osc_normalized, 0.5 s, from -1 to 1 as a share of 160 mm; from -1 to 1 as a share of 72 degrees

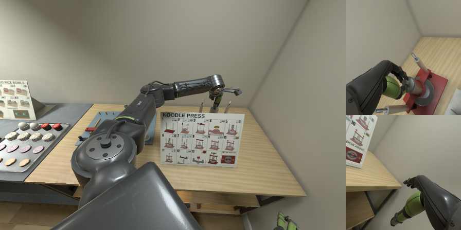R 368 -134 72, 58 0 -81, 81 -2 58, 96, tips 15 -12 123, 21 106 124, 4 106 125, -13 107 122, -28 104 102. L 642 345 201, 2 -2 -100, -93 -37 -1, 9, tips 15 -34 123, 24 -58 125, 6 -58 125, -10 -43 56, -22 -42 51. Base. Head 51 43. Camera 75 66 649, 46 57 -68, 78 -63 0

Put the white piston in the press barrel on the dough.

[0.000, 0.000, 0.000, 0.000, 0.000, 0.000, -1.00, 0.000, 0.000, 0.000, 0.000, 0.000, 0.000, 0.000, 0.000, 0.000, 0.000, 0.000, 0.000, 0.000, 0.000, 0.000, 0.002, 0.003, -0.064, 0.000, 0.000, 0.000, 1.00, -0.007, 0.001, 0.000, -0.002, 0.010, -0.006, 0.000, 0.000, 0.000, 0.000, 0.000, 0.000, 0.000, 0.000, 0.000, 0.000, 0.000, 0.000, 0.000, 0.000]
